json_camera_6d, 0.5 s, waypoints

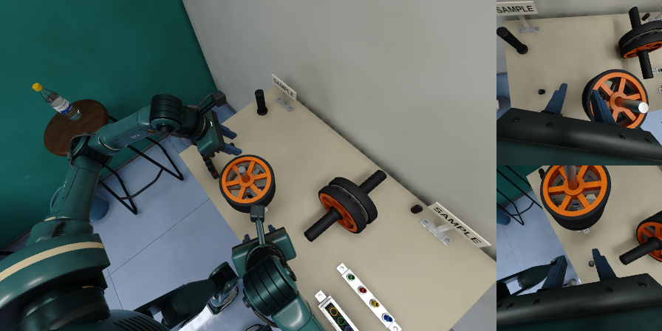R 26 160 538, -2 -3 100, 93 -37 1, 48. L -38 -60 630, 61 22 76, 27 85 -46, 45. Base. Camera 748, -16 -43 -89
{"right": {"position": [0.026, 0.160, 0.538], "rotation": [-0.374, -0.927, -0.037, 0.927, -0.374, 0.006], "gripper": 0.048}, "left": {"position": [-0.038, -0.060, 0.630], "rotation": [0.749, -0.482, -0.455, 0.268, 0.848, -0.457], "gripper": 0.045}, "base": [0.000, 0.000, 0.000]}

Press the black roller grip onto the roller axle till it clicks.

{"right": {"position": [0.026, 0.160, 0.538], "rotation": [-0.373, -0.927, -0.037, 0.927, -0.374, 0.006], "gripper": 0.048}, "left": {"position": [-0.015, -0.186, 0.727], "rotation": [0.521, -0.727, -0.447, 0.594, 0.685, -0.422], "gripper": 0.054}, "base": [0.000, 0.000, 0.000]}
